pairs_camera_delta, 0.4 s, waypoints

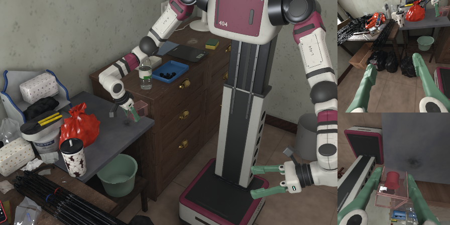R -165 12 1471, 28 59 76, -71 -40 58, 49. L 261 206 965, -89 22 40, 21 -58 79, 82. Camera 944, -1 -81 -58

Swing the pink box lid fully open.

R: position x=+31 y=+30 z=-76 rotation rx=-0.3 ry=+5.9 rz=+4.0 grip=-14 | L: position x=-47 y=-14 z=+32 rotation rx=-8.4 ry=+9.7 rz=+9.7 grip=-53
